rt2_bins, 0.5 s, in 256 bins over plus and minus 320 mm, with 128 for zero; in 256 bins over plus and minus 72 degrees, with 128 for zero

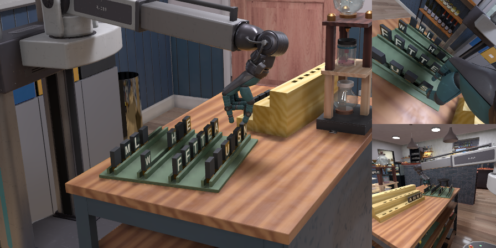R 733 -211 102, 11 -8 -99, -99 -7 -10, 9, tips 15 28 122, 15 67 123, 7 36 87, -9 32 78, -18 33 70. Camera 1322 -1745 664, -42 85 -33, 90 42 -5

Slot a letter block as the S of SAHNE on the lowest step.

0 128 128 124 128 128 127 235 128 128 128 128 127 128 128 128 128 128 128 128 128 128 128
